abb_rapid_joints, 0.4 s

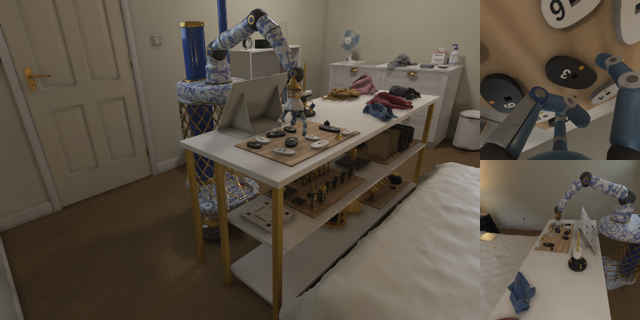R joints -4 59 -3 82 -20 33 77, 634 -36 812, 14 -22 -96, 51 -82 26, 83, tips 0 27 96, 52 30 149, -53 31 149. Torso joints 583. Base. Camera 1458 -1053 1249, -70 59 -40, 66 75 -5
MoveAbsJ [-4.3,59.3,-3.3,81.9,-19.5,32.7,76.9], vmax, fine, tool0;
g_MoveTo 82.6;
Set_thumb [0.0,26.6,96.2];
Set_index [52.4,30.3,149.3];
Set_middle [-52.5,30.6,149.4];
Set_torso [582.6];
Set_base [0.0,0.0,0.0];

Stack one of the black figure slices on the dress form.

g_MoveTo 70.8;
Set_thumb [0.0,27.1,98.7];
Set_index [44.1,25.4,147.6];
Set_middle [-44.2,25.7,147.6];
